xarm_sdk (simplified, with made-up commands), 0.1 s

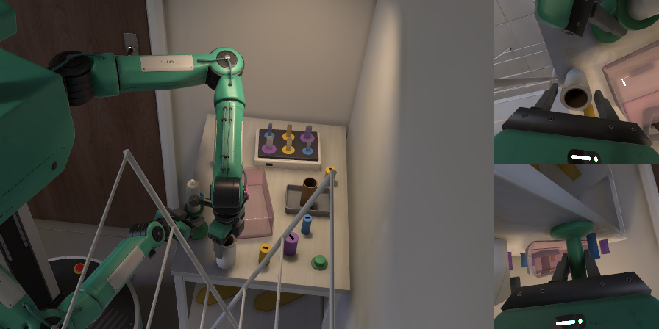R 417 287 54, 12 87 -48, -99 14 0, 29. L 555 237 83, 0 0 -100, -2 100 0, 72. Base. Camera 1033 -545 1334, -33 61 -72, 86 51 3
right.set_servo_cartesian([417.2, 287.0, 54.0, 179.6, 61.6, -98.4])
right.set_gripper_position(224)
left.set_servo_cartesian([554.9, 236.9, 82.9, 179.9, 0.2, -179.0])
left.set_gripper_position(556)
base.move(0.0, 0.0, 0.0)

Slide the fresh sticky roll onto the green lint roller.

right.set_servo_cartesian([417.3, 287.0, 54.2, 179.6, 61.6, -98.5])
right.set_gripper_position(7)
left.set_servo_cartesian([554.3, 236.9, 83.0, 180.0, 0.7, -179.0])
left.set_gripper_position(532)
base.move(0.1, -0.1, 0.0)
